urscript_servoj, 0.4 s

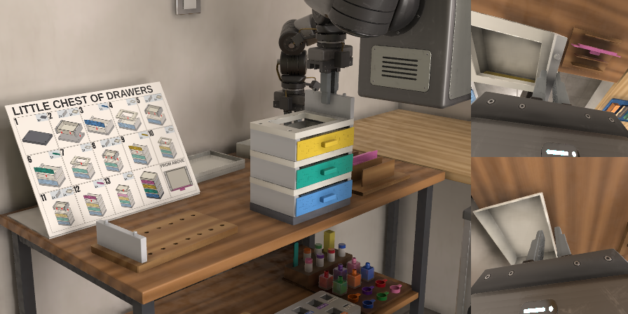R joints 83 16 -121 42 -62 20 31, 658 -307 852, 0 0 -100, -100 -2 0, 21. L joints 109 -13 -104 105 -68 13 24, 373 -78 1029, 0 0 -100, -7 -100 0, 13. Torso joints 799. Camera -587 1286 1361, 65 -71 -28, -74 -68 0
servoj([1.4568, 0.2803, -2.1173, 0.7288, -1.0819, 0.3416, 0.5477]) # right
rq_move(207) # right
servoj([1.8966, -0.2338, -1.8178, 1.8274, -1.1797, 0.2228, 0.4230]) # left
rq_move(225) # left
set_torso([0.799])

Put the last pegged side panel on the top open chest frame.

servoj([1.9024, -0.2316, -1.8122, 1.8302, -1.1823, 0.2288, 0.4245]) # left
rq_move(200) # left
